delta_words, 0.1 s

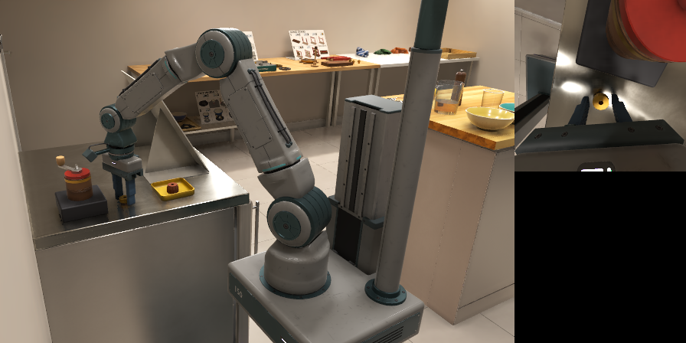R -343 536 1086, -1 100 1, -79 -1 61, 40. Base. Camera 552, 1 38 92, 100 -3 0

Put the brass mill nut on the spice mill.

R right 0 close 40 B500500500
